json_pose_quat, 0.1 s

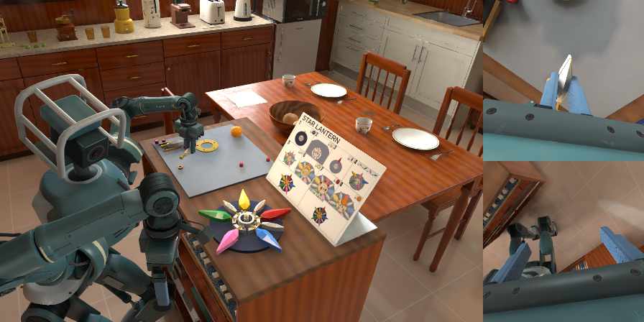R 330 -349 280, 0 0 -100, 0 -100 0, 110. L 266 450 86, -1 1 -100, 86 -52 -1, 17. Base. Camera 470 -877 911, 0 83 -55, 100 1 2
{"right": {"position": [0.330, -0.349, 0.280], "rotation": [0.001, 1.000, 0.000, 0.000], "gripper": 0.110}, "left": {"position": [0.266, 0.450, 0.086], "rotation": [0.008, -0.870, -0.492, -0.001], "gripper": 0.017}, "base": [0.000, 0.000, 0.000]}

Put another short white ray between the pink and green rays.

{"left": {"position": [0.283, 0.405, 0.086], "rotation": [0.004, -0.785, -0.619, 0.001], "gripper": 0.000}}
